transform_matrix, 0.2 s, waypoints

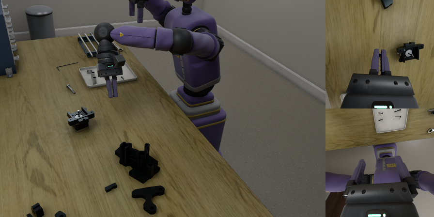R 326 31 255, 0 0 -100, 0 -100 0, 68. L 494 277 111, 3 45 -89, 100 -8 0, 4. Camera 730 1056 621, -38 -73 -57, -90 43 6
right matrix: 1.000 -0.001 0.000 0.326 -0.001 -1.000 0.001 0.031 0.000 -0.001 -1.000 0.255; gripper: 0.068
left matrix: 0.070 0.997 0.035 0.494 0.890 -0.078 0.449 0.277 0.450 0.000 -0.893 0.111; gripper: 0.004

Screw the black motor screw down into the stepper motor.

right matrix: 1.000 0.000 0.001 0.326 0.000 -1.000 0.002 0.031 0.001 -0.002 -1.000 0.255
left matrix: 0.274 0.944 0.184 0.510 0.802 -0.330 0.498 0.270 0.530 0.011 -0.848 0.115; gripper: 0.000
